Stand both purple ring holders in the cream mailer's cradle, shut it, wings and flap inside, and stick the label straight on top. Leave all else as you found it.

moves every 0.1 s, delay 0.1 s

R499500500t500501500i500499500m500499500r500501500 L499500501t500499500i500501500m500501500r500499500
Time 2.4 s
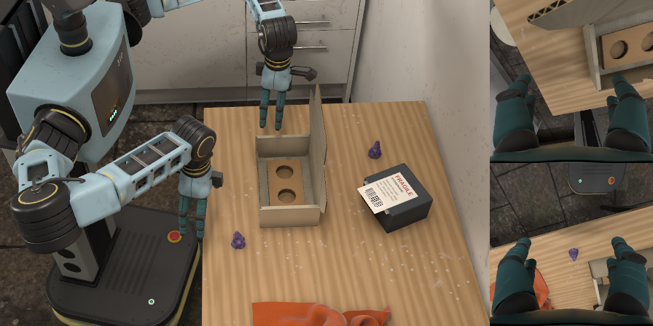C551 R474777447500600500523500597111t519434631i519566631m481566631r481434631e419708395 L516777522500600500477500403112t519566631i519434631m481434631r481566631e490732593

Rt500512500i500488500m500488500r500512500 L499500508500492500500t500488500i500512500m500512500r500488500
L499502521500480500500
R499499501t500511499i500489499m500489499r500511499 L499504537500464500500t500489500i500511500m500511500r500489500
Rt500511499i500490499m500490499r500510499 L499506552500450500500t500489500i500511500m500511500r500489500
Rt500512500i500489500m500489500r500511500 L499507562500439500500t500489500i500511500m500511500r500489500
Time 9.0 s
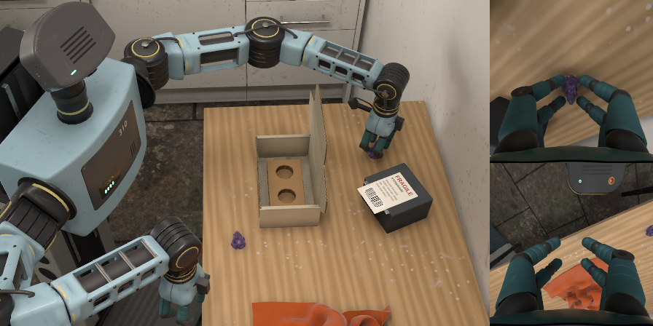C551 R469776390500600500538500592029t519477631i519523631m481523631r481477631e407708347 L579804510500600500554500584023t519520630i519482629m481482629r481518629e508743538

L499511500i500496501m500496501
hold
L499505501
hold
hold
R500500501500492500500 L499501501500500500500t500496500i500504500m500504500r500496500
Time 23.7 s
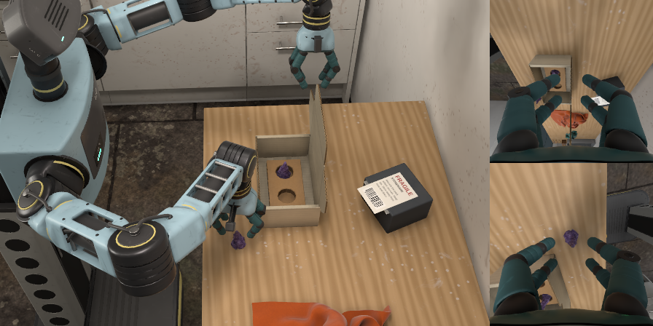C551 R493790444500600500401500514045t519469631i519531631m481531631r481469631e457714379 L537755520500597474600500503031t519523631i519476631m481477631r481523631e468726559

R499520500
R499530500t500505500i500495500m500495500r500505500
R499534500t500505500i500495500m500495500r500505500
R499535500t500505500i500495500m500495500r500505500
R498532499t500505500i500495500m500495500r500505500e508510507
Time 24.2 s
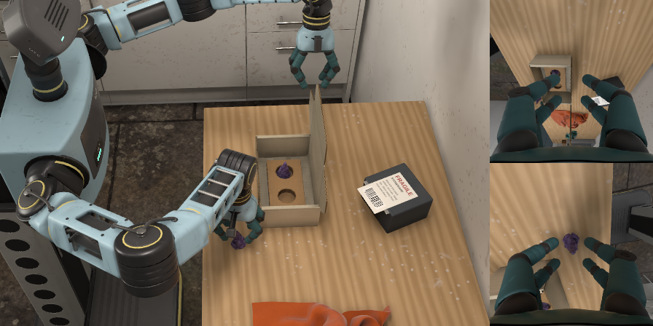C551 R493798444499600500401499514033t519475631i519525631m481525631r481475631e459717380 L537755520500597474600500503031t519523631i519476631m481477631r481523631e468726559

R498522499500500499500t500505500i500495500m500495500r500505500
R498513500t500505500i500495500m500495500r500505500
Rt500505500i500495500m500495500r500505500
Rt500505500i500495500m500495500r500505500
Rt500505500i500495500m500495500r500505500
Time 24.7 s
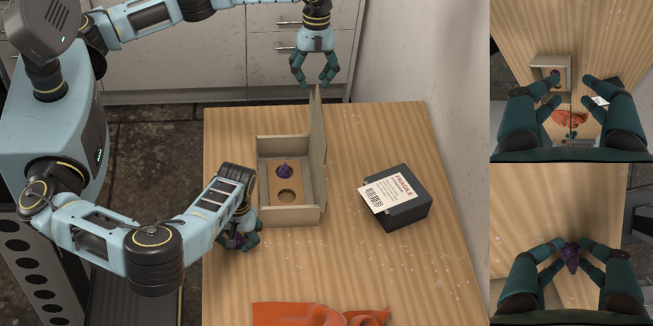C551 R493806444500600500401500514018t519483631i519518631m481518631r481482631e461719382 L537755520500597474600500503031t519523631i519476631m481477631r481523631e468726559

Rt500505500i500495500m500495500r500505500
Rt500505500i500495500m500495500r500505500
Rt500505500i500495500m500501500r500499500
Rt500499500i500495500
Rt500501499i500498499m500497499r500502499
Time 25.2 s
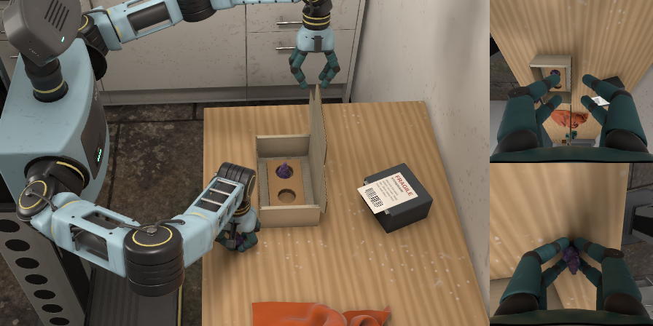C551 R493806444500600500401500514004t519490631i519511631m481513631r481488631e461719382 L537755520500597474600500503031t519523631i519476631m481477631r481523631e468726559

Rt500502499i500498499m500495499r500505499
hold
hold
hold
R499486500
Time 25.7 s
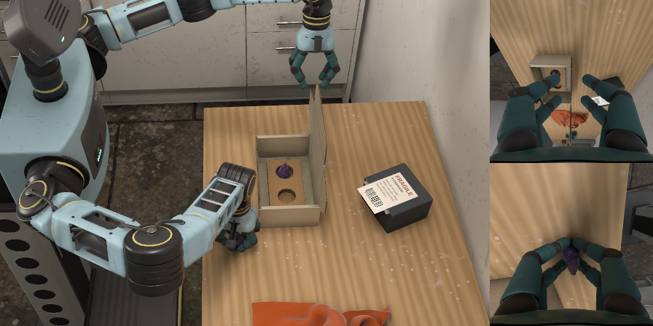C551 R493806444500600500401500514002t519491631i519510631m481512631r481489631e461719382 L537755520500597474600500503031t519523631i519476631m481477631r481523631e468726559

R499471500i500498499
R499451500500499500500
R500438501500497500500
R505433508500495500500
R513436517500493500500
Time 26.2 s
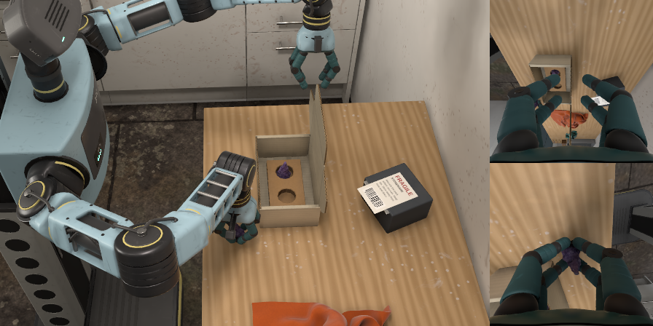C551 R493795444500600500401500513002t519491631i519510631m481511631r481489631e458716380 L537755520500597474600500503031t519523631i519476631m481477631r481523631e468726559

R525454532500493500500
R536473545500492501500
R543490554500492500500e532499562
R546500558500493500500e532506568
R545509556500493499500e528513566
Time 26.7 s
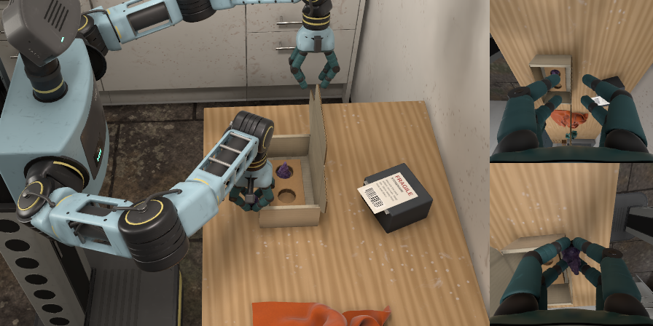C551 R503779454499600500400499504002t519491631i519510631m481511631r481489631e463711391 L537755520500597474600500503031t519523631i519476631m481477631r481523631e468726559

R541517551501494499500e525520563
R533529538
R524537525
R516541512
R510538505
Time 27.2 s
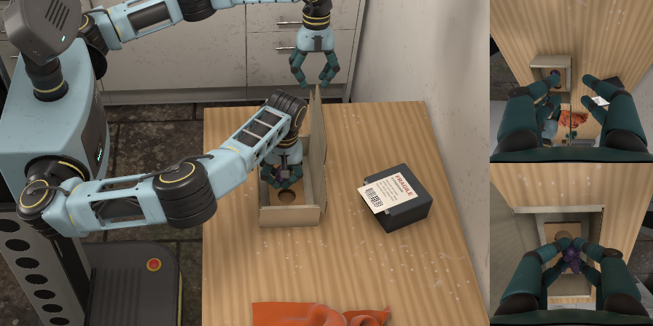C551 R518785472499600500400499497002t519491631i519510631m481511631r481489631e472717412 L537755520500597474600500503031t519523631i519476631m481477631r481523631e468726559

R506528501
hold
R501506500500500499500
R499502500
hold
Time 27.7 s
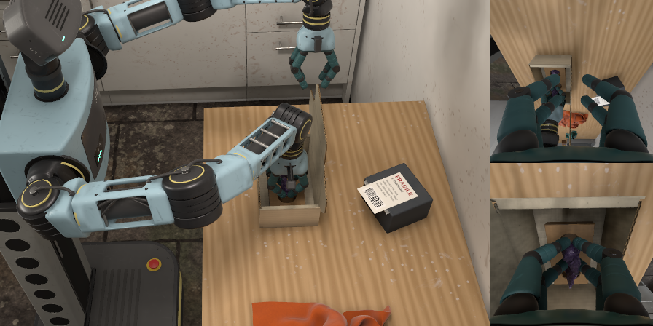C551 R521796473500600500400500497002t519491631i519510631m481511631r481489631e474723415 L537755520500597474600500503031t519523631i519476631m481477631r481523631e468726559

hold
R499503499
R500506499
R500509499
R500510499
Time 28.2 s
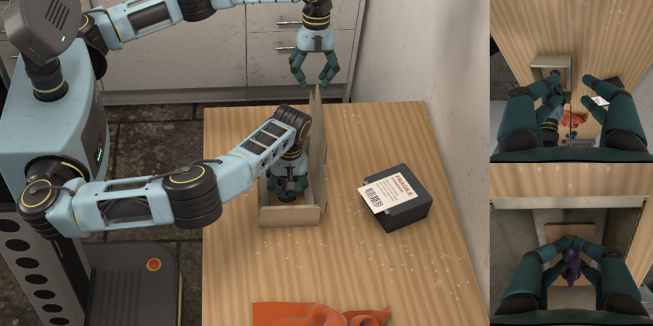C551 R521797473500600500400500497002t519491631i519510631m481511631r481489631e474723415 L537755520500597474600500503031t519523631i519476631m481477631r481523631e468726559

R500510499
R500509499
hold
hold
R499501500
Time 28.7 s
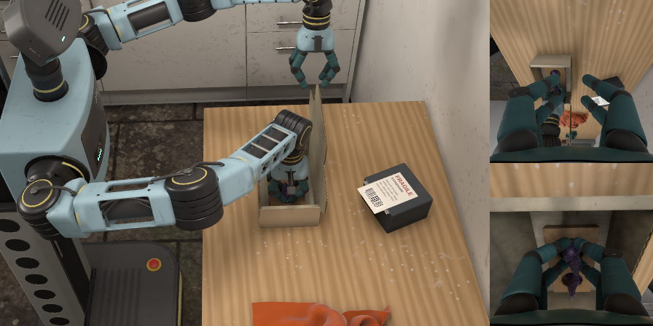C551 R522800473500600500400500497002t519491631i519510631m481511631r481489631e475725415 L537755520500597474600500503031t519523631i519476631m481477631r481523631e468726559

hold
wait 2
Rt500500499i500499499m500499499r500501499
Rt500494500i500505500m500504500r500496500
Rt500488500i500511500m500510500r500490500
Rt500487501i500513501m500511501r500488501
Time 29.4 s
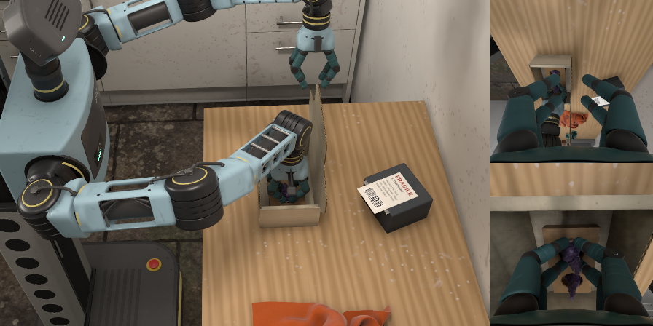C551 R522801473500600500400500497007t519488630i519512630m481513631r481487631e475725415 L537755520500597474600500503031t519523631i519476631m481477631r481523631e468726559

Rm500509500
Rm500505500r500495500
R499500499i500502500r500497500
Rr500499500
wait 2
R498493499
R496479499t499499500
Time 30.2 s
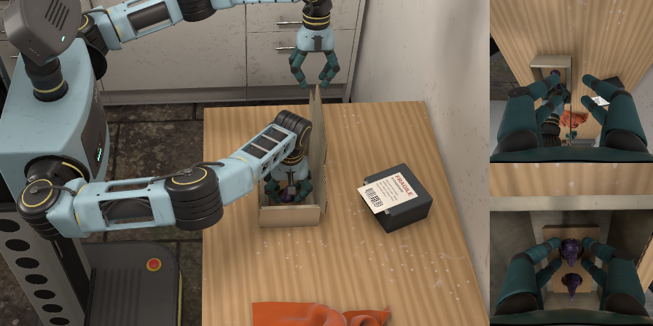C551 R522801473500600500400500497029t519477631i519523631m481523631r481477631e475725415 L537755520500597474600500503031t519523631i519476631m481477631r481523631e468726559

R492462498
R487445496
R487435488503500500500
R492432476506499500500t501500500
R500435463509499501500
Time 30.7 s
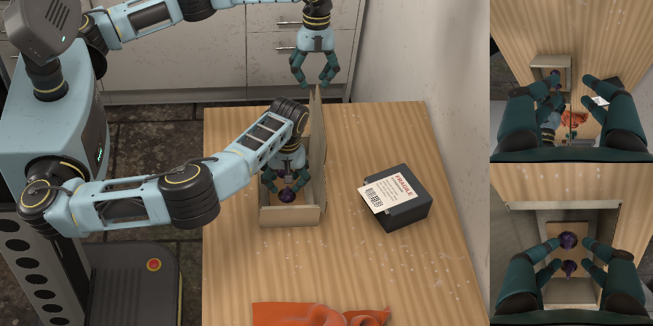C551 R519787472501600501400501497030t518476631i519523631m481523631r481477631e473718412 L537755520500597474600500503031t519523631i519476631m481477631r481523631e468726559

R508438453512499501500
R512441448513500502500
R515442446514500501500e482493461
R523449450513500501500
R537460458511500501500
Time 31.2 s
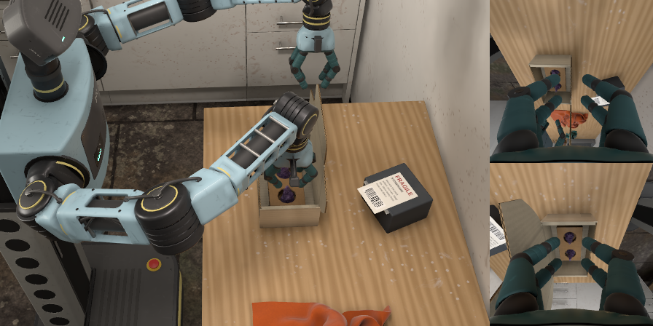C551 R521764457500599515400500497030t519476631i519523631m481523631r481477631e466712395 L537755520500597474600500503031t519523631i519476631m481477631r481523631e468726559

R546475470508500501500
R548491483 L499500500
R538500493
R523503498
hold
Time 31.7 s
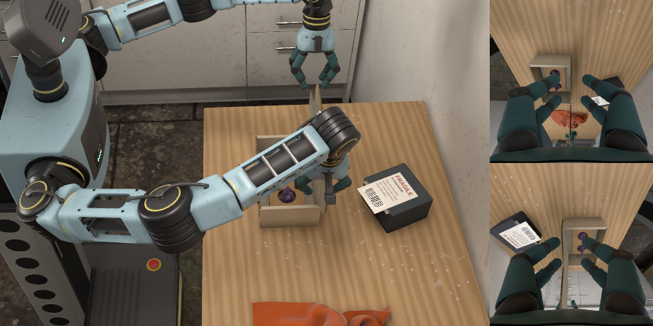C551 R537754445498597526400499496030t519476631i519523631m481523631r481477631e468714399 L537755520500597474600500503031t519523631i519476631m481477631r481523631e468726559

hold
hold
hold
hold
hold
hold
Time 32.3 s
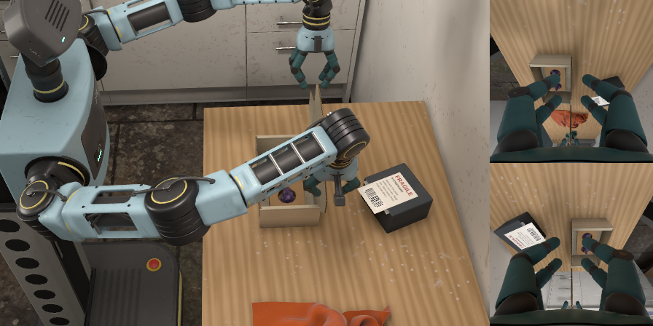C551 R539755445499597526400500497030t519476631i519523631m481523631r481477631e470715402 L537755520500597474600500503031t519523631i519476631m481477631r481523631e468726559

R498499501
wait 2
R498509503t500505500i500495500m500495500r500505500 L498510497t500495500i500505500m500504500r500496500
R498520506 L499520494
R498528508t500505500i500495500m500495500r500505500 L499528492t500495500i500505500r500496500
R498529508t500505500i500495500m500495500r500505500 L499530492t500495500i500505500m500504500r500496500
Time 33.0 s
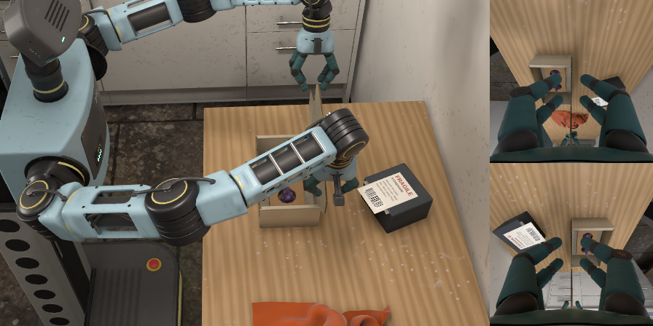C551 R539757446499597526400500497023t519480631i519520631m481520631r481480631e470716402 L537757519501597474600500503024t519519631i519479631m481480631r481521631e468727560

R498522506t500505500i500495500m500495500r500505500 L499522494t500495500i500505500m500504500r500496500
Rt500505500i500495500m500495500r500505500 Lt500495500i500505500m500504500r500496500
Rt500505500i500495500m500495500r500505500 Lt500495500i500505500m500504500r500496500
Rt500505500i500495500m500495500r500505500 Lt500495500i500505500m500504500r500496500
Rt500505500i500495500m500495500r500505500 Lt500495500i500505500m500504500r500496500
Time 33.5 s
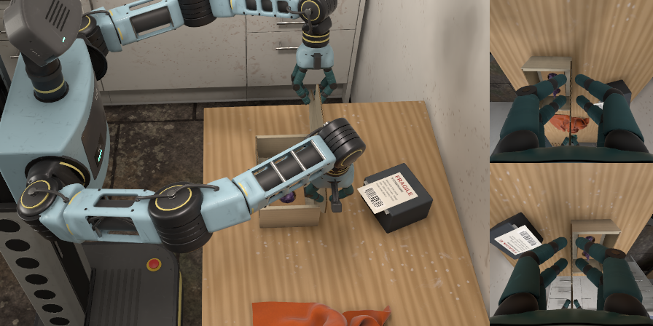C551 R539764448499597526400500497009t519487631i519513631m481513631r481487631e470719401 L537765517500597474600500503010t519512631i519486631m481485631r481515631e468731561

Rt500505500i500495500m500495500r500505500 Lt500495500i500505500m500504500r500496500
Rt500505500i500495500m500495500r500505500 Lt500495500i500505500m500504500r500496500
Rt500501500i500499500m500499500r500503500 L498500500t499500500i500499500m500504500r500496500
Rt500504498i500494497m500495497r500505497 Lt500501500i500500499m500504501r500496501
Rt500507496i500489494m500490495r500510495 Li500500499m500499500r500496500
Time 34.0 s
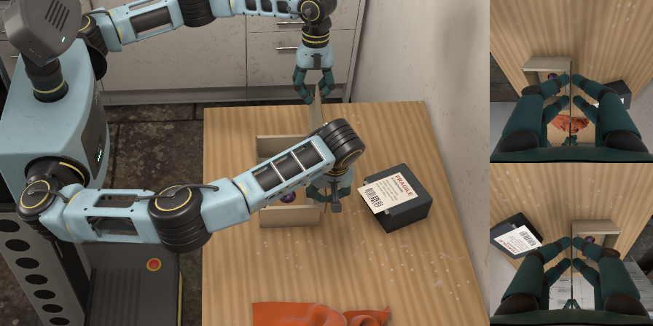C551 R539764448499597526400500497000t519492632i519509632m481509632r481492632e470719401 L537765517500597474600500503000t519507632i519490632m481490631r481509631e468731561

Rt500509495i500486493m500487493r500513493 Lt500498500i500501500m500501500
Rm500488494r500512494 Lt500495498i500506498m500506497r500496497
Lt500492496i500511495m500511495r500491495
Re502506501 Lt500491496i500514494m500514494r500488494
Re504513500 Lt500492496
Re505520499 Lr500489495
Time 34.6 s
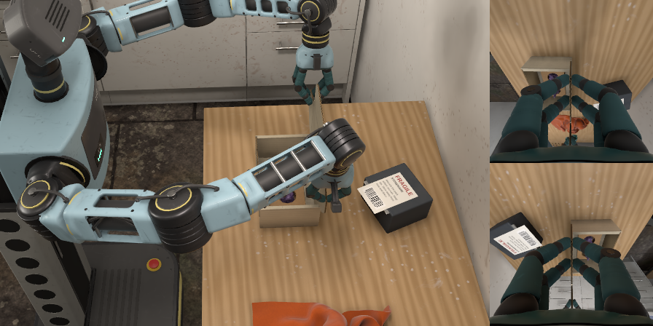C551 R539765448499597526400500497000t519494631i519508631m481507630r481493631e471719401 L537765517500597474600500503000t519506631i519491631m481492631r481506630e468731561

Re505522500
R498500500501502500500e506524500 L498499500500498500500
R496500500501508500500 L496499499500492500500
R493500500500515500500 L493499499500485500500
R491499500500521500500 L491499498500479500500
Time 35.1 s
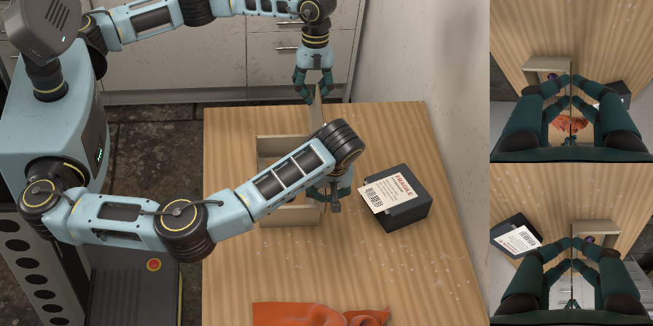C551 R539765448499597526400500498000t519493630i519508631m481507630r481493631e472726400 L537765517501597474600500505000t519506631i519492631m481492631r481506630e468731562

R489499501500524500500 L489499498500476499500
R489499502500525500500 L489499497500474500500
R489499502500526500500 L489499496500474500500
R489499503500526500500 L489499496499474500500
R489500504501526500500 L490499495499474500500
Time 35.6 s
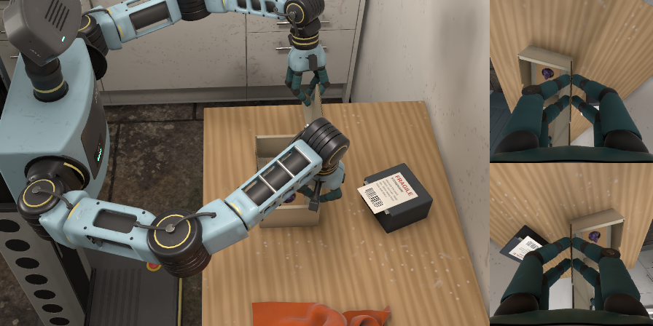C551 R536765449507597525404500527000t519493631i519507631m481508630r481493630e470727393 L534765516509597476594500534000t519507631i519492630m481492631r481506630e465731568

R489500505501526500500 L490499494499474500500
R490499506501526500500 L491499494500474500500
R490499506500526500500 L491499493500474500500
R490499507500526500500 L491500493500473500500
R490500507501526499500 L490500492499474499500
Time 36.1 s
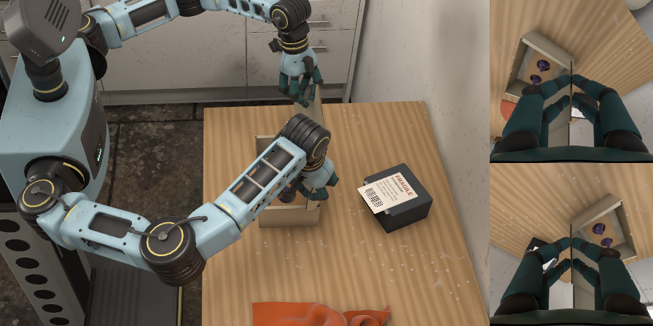C551 R533765450516596521419500558000t519493631i519507631m481507630r481493631e467726389 L531765515517597480577499564000t519507631i519493630m481492631r481507630e463731572

R489500507501527498500 L490500492499474498500e497494503
R489500507501526497500 L490500491499474497500
R489501508501526497500 L490500491499474496500
R490501508502526496500 L490501491499474496500
R490502509502526495500 L491501490499474495500
